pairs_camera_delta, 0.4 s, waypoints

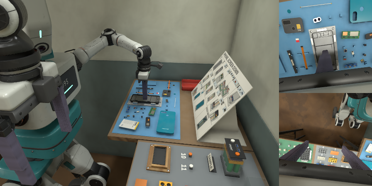R -185 114 387, 3 87 49, 14 -49 86, 128. L 32 23 1060, 4 87 49, -17 49 -86, 0. Base. Camera 568, -3 -87 -49

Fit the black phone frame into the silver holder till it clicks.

R: position x=+2 y=-1 z=+0 rotation rx=-0.1 ry=-0.1 rz=+0.1 | L: position x=+6 y=-4 z=-20 rotation rx=-0.4 ry=-11.2 rz=-5.9 grip=+37 | base forward=+0 left=+0 turn_left=+0.0
